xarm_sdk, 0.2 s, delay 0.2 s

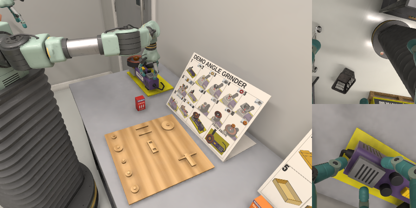R 489 -531 111, 0 0 -100, 67 74 0, 62, tips 0 -38 146, 34 20 147, -34 20 147. L 392 226 338, 0 0 -100, 0 -100 0, 142, tips 0 82 147, 71 -41 147, -71 -41 147. Base. Camera -439 -868 663, 75 25 -61, 31 -95 0
right.set_servo_cartesian([489.4, -531.2, 110.6, -179.8, 0.1, 137.7])
right.set_gripper_position(371)
right.move_thumb(0.0, -38.4, 146.3)
right.move_index(33.5, 19.9, 146.7)
right.move_middle(-34.3, 19.7, 146.8)
left.set_servo_cartesian([392.1, 226.2, 337.5, 180.0, 0.1, 0.0])
left.set_gripper_position(850)
left.move_thumb(0.0, 82.0, 146.6)
left.move_index(71.1, -41.0, 146.5)
left.move_middle(-71.1, -41.0, 146.5)
base.move(0.0, 0.0, 0.0)

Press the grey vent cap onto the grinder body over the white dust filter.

right.set_servo_cartesian([474.9, -520.5, 186.0, -179.9, 0.1, 137.7])
right.set_gripper_position(422)
right.move_thumb(0.0, -43.1, 146.3)
right.move_index(37.5, 21.9, 146.7)
right.move_middle(-37.5, 21.8, 146.8)
left.set_servo_cartesian([392.0, 226.2, 337.6, 180.0, 0.1, 0.0])
base.move(0.0, -0.2, 0.0)
